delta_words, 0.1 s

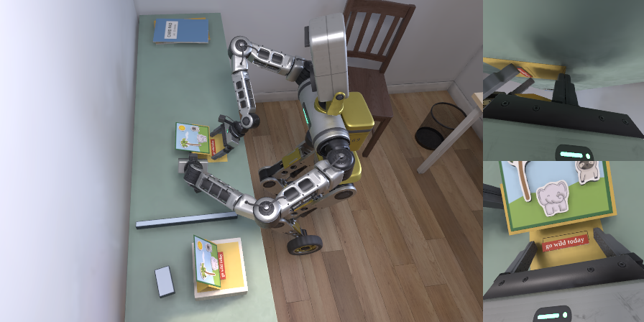R -55 1125 826, -70 71 -9, -13 -1 99, 110. L -140 1114 746, -15 65 75, -99 -11 -10, 0. Base. Camera 1142, 5 83 56, 100 -6 0

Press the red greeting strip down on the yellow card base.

R down 1 open 1 L right 0 tipaway 0 B500500500
